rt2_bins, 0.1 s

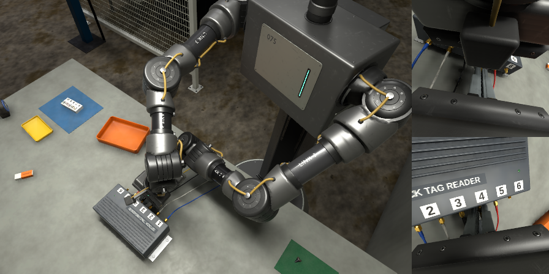R 612 -49 898, 28 -29 -92, 26 -90 36, 8. L 584 -57 898, 87 12 -48, 27 -93 26, 2. Base. Camera 668 384 1786, -34 -48 -81, -82 57 0

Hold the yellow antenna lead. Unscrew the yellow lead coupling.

0 128 128 127 142 131 130 203 128 128 128 128 128 128 254 128 128 128
